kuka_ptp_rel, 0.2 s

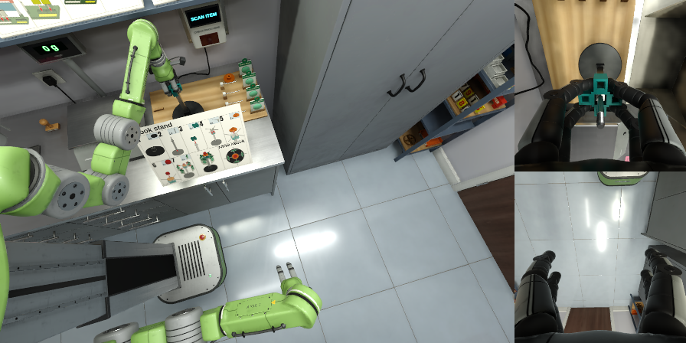R joints 2 8 67 33 126 140 34, 579 -210 142, 0 0 -100, 0 100 0, 126, tips 18 -74 147, 18 74 147, -18 74 147, -18 -74 147. L joints 59 18 77 19 62 -149 92, 349 635 228, 1 0 -100, -1 -100 0, 11, tips 19 14 146, 18 -14 146, -18 -13 146, -18 14 146. Torso joints 826. Base. Camera 525 -62 1032, 6 31 -95, 96 -27 -2

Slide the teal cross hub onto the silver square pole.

L: PTP_REL {A1 0.00, A2 -0.29, A3 -0.62, A4 0.60, A5 -0.58, A6 0.71, A7 -0.58}
L: GRIP(0.0)
